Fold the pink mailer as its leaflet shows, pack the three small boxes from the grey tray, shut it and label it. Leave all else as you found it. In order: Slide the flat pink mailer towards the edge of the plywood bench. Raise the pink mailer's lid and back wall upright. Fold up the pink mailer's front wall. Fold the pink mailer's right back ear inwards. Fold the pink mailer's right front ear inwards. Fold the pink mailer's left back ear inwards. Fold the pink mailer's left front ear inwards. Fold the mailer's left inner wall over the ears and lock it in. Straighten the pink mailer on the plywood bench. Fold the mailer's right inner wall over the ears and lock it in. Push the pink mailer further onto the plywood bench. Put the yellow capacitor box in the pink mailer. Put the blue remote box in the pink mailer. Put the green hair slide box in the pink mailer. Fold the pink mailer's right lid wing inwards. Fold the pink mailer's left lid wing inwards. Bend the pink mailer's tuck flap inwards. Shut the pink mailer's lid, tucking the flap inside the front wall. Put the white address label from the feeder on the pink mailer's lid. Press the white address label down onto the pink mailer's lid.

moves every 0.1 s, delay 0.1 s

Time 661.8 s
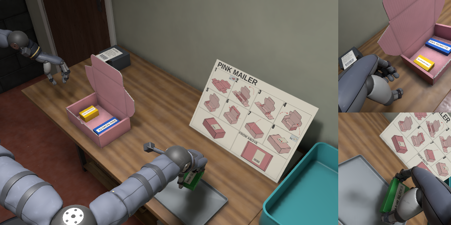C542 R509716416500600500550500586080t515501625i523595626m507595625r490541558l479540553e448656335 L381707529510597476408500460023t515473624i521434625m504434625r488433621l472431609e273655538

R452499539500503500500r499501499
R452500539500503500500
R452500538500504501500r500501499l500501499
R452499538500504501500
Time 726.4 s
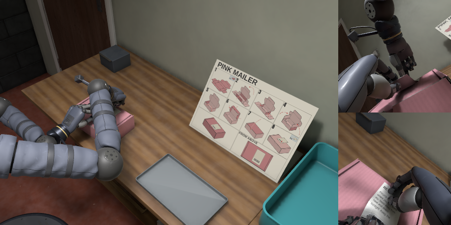C542 R437721503482598511549499587002t515538624i523556625m506554624r491540566l478539560e452683398 L425717488556547568470588463000t514460624i518448626m504447625r488455620l473451610e327717497

L503498504494500505500t500506500i498490500m500493500r500490501l500493500
Rm501506504 L503498503495500504500t500513500i500481499m500491500r500485501l499485500
L503497503495500504500t501515500i503485499m500491500
L503497503494500505500t501513500i503490500r500490501l500492500
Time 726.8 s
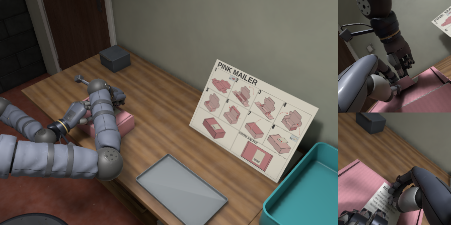C542 R437721503482598511549499587002t515538624i523556625m506554625r491540566l478539560e452683398 L425717489553556564464583457007t514465624i516445626m504441625r488448620l473445610e327717497

Rm500507504 L503498503494500505500t502509499i502498500r499493501l500494500
L503499503492500507500i502501500
Rm500508504 L503499503489500509500t502501500i502501500r500497500e506498500
L503499503488500509500t502499500
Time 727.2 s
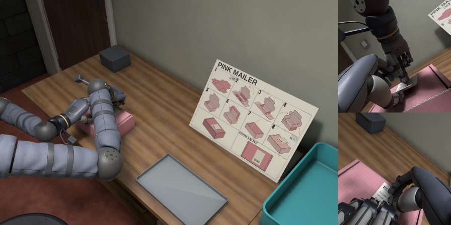C542 R437720503483598511549499587002t515538624i523556625m506554625r491540566l478539560e452683398 L426716490547567557457574448032t514480623i519433625m504434625r487434622l473432610e328717497

L503499503488500510500t502497501r500499500
Rm501509504 L503499503488500510500t502497501
L502500503489500509500t502496501
Rt501499500 L500500500493500505500
